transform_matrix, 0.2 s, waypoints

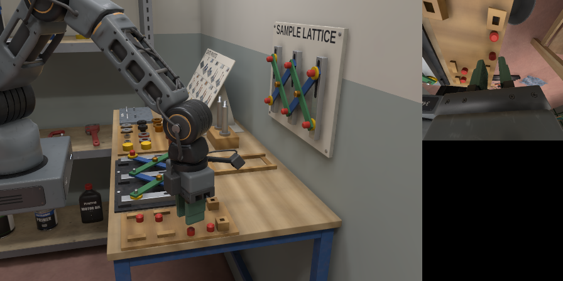R 434 -309 58, 0 0 -100, 30 -96 0, 24. Base. Camera 298 -921 440, 26 90 -34, 96 -28 0
matrix: 0.955 0.295 0.003 0.434 0.295 -0.955 0.003 -0.309 0.004 -0.002 -1.000 0.058; gripper: 0.024
base: 0.000 0.000 0.000

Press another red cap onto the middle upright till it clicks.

matrix: 0.955 0.296 0.004 0.434 0.296 -0.955 0.001 -0.308 0.004 0.000 -1.000 0.058
